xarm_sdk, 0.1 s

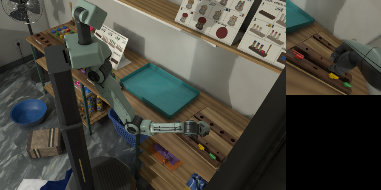R 624 -265 113, 12 6 -99, 93 34 14, 16, tips 19 39 149, 30 74 150, 8 74 150, -13 48 80. Base. Camera -116 -1086 1400, 28 68 -68, 93 -36 3
arm.set_servo_cartesian([623.7, -264.5, 113.3, 172.2, -0.6, 110.2])
arm.set_gripper_position(118)
arm.move_thumb(18.9, 38.8, 148.8)
arm.move_index(30.5, 73.8, 150.2)
arm.move_middle(7.8, 73.9, 150.1)
arm.move_ring(-13.4, 48.4, 79.6)
base.move(0.0, 0.0, 0.0)

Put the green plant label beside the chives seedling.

arm.set_servo_cartesian([636.3, -316.1, 109.0, 172.8, 0.1, 109.7])
arm.set_gripper_position(117)
arm.move_thumb(19.0, 39.2, 148.8)
arm.move_index(30.4, 73.4, 150.2)
arm.move_middle(7.8, 73.4, 150.1)
arm.move_ring(-13.4, 48.0, 79.3)
base.move(0.0, -0.1, 0.0)
